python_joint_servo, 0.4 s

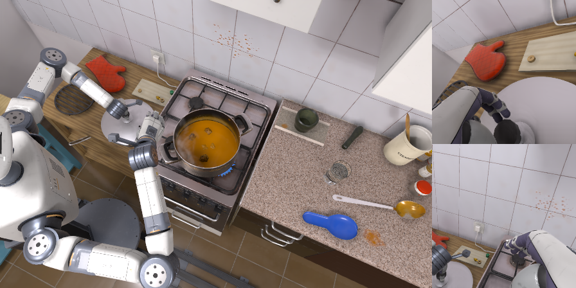R joints 94 41 -73 117 89 -48 49, 460 36 433, -14 53 -84, 75 61 26, 96, tips 15 -12 123, 21 106 124, 4 106 125, -13 107 122, -28 104 102. L joints 76 64 -106 119 50 -100 149, 419 378 81, 1 0 -100, -6 -100 0, 45, tips 15 -17 124, 24 -77 125, 6 -77 125, -10 -41 66, -21 -39 59. Torso joints 664. Base. Camera 427 -516 1326, 24 38 -89, 89 -46 5
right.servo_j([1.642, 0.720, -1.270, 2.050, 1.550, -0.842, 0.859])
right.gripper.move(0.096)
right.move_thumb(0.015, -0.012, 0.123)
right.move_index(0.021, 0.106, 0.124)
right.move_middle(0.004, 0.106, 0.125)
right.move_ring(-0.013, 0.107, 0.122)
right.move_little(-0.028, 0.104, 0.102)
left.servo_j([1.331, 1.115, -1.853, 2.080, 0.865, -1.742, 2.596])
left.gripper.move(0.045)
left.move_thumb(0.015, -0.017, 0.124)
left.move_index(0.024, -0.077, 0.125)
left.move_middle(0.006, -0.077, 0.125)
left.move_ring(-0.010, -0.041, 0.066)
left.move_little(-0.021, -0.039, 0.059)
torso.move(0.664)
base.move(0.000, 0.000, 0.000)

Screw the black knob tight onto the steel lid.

right.servo_j([1.641, 0.720, -1.270, 2.049, 1.551, -0.841, 0.857])
left.servo_j([1.312, 1.073, -1.808, 2.017, 0.973, -1.807, 2.715])
left.gripper.move(0.037)
left.move_index(0.024, -0.068, 0.125)
left.move_middle(0.006, -0.068, 0.125)
left.move_little(-0.021, -0.039, 0.060)
